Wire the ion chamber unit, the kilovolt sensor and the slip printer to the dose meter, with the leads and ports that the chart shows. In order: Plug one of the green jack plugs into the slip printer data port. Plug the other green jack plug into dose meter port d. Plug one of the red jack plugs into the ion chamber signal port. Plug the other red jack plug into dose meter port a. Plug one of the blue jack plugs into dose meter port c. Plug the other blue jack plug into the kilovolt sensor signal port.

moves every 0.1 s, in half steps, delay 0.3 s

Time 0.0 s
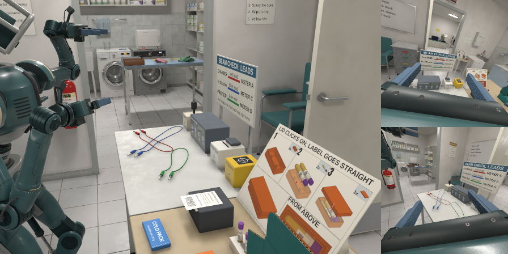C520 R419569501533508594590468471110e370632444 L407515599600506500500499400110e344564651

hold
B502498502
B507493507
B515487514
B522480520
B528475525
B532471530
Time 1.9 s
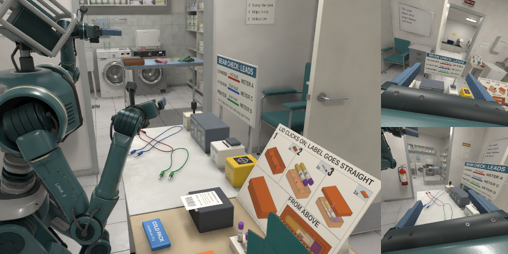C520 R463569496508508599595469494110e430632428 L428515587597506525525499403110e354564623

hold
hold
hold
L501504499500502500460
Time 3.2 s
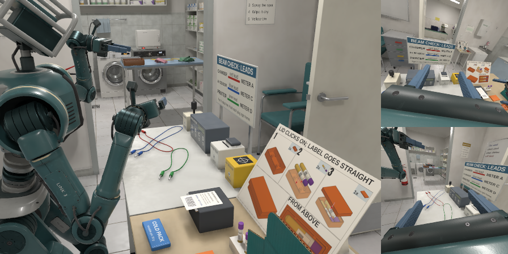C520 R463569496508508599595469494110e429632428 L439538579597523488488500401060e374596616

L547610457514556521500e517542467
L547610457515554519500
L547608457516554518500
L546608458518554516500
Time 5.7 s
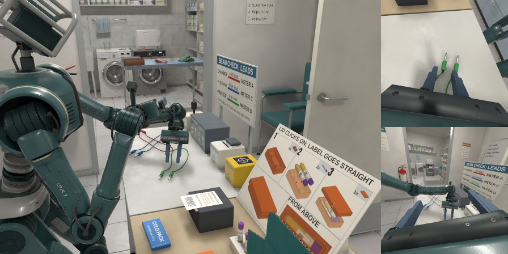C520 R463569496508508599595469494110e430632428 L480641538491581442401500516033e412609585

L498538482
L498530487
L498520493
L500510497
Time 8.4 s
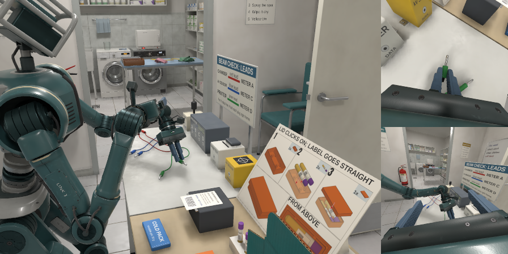C520 R463569496508508599595469494110e430632428 L490639540541581458428500431012e400619585

L532504521500432500500
L531506523500432500500e526496477
L531508523500434503500e537478495
L529508521500440500500e541470499
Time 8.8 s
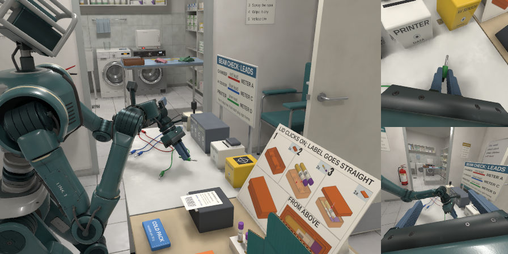C520 R463569496508508599595469494110e429632428 L498639545557581486476500403012e401622578

L528510517500450500500e538470497
L529510516500466500500e534474495
L529510513500480500500e528480496
L520506507e518484501
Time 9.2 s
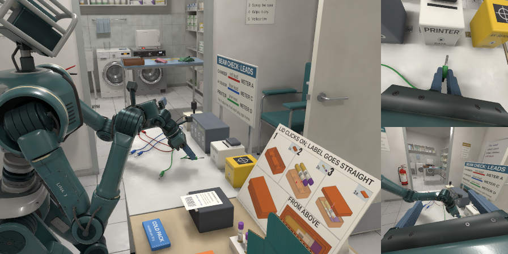C520 R463569496508508599595469494110e429632428 L503641549558581510516500401012e409617577

L513502504e512486505
Le506488508
hold
hold
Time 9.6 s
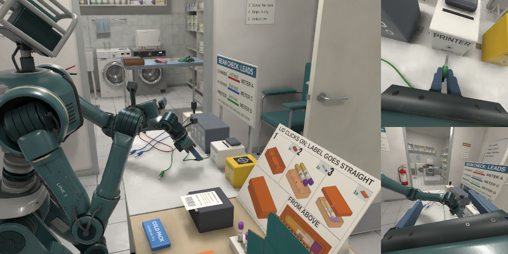C520 R463569496508508599595469494110e430632428 L509642551556581517529500404012e414613577

hold
L506500503499500501500e509486508
L513498506e515478511
L517498508500502503500e516478506
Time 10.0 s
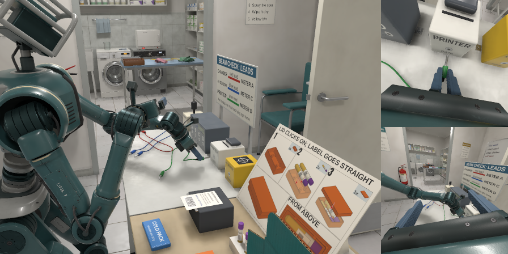C520 R463569496508508599595469494110e429632428 L509642552556581517529500404012e414612578

L517500505e514482502
L516498503e511484502
L511500502e509486502
L506500503e504492504
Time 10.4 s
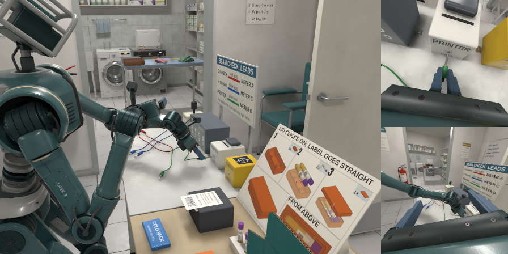C520 R463569496508508599595469494110e429632428 L512642553555582516528500404012e417608579

L503500503
hold
hold
L509500502
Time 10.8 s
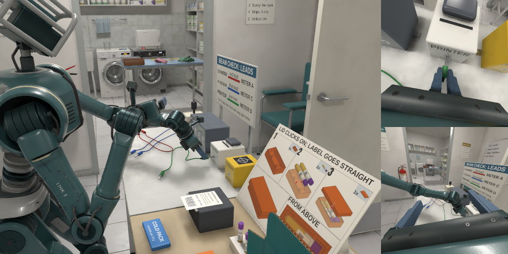C520 R463569496508508599595469494110e429633428 L514642553555582516528500404012e418606580

L520500505e514484496
L526498507e518476498
L529496507e520476496
L530496508e518478495
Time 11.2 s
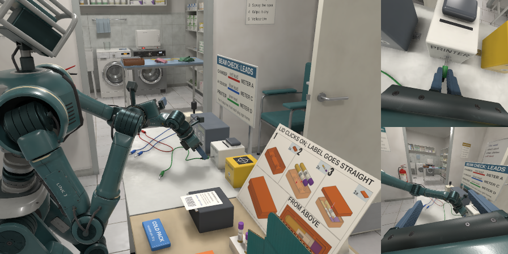C520 R463569496508508599595469494110e430632428 L515642554555582516528500404012e420604580

L532496510e517480494
L526498507e510488495
Le503496497
hold
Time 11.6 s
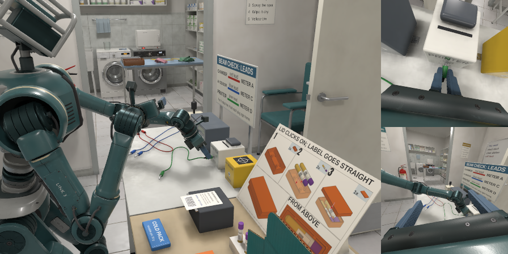C520 R462569496508508599595468494110e430633428 L519642555553583516528501404012e423600579

hold
L506498503
L497500500
L496500499
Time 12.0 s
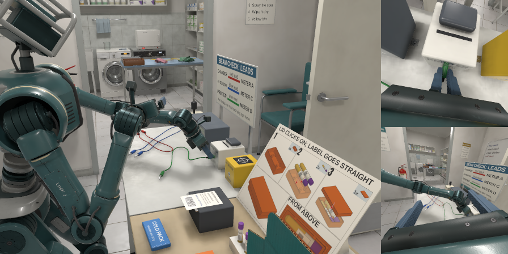C520 R462569496508508599595468494110e429632428 L520642555553583516528501404012e424599578

hold
hold
L499500499500500500521
L500500500
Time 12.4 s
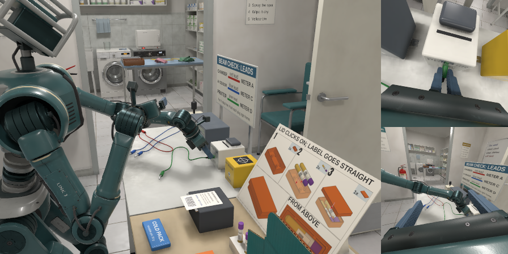C520 R463569496508508599595469494110e429632428 L520642555555582516528500404012e423600579

hold
hold
hold
hold
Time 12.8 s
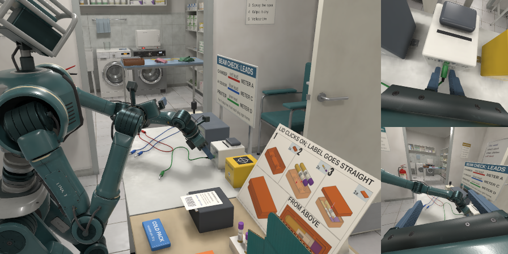C520 R463569496508508599595469494110e429632428 L520642555555582516528500404031e423600579

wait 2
L484482497500502500500
L467464492500508500500
L456460489500528500500
L453468490500548500500
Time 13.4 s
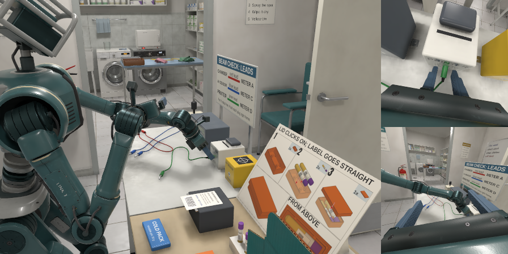C520 R463569496508508599595469494110e429632428 L518639554555582516527500404033e422600580

L450474490500560500500
L447478487499566501500
L444482487499570501500
L443486489500570500500
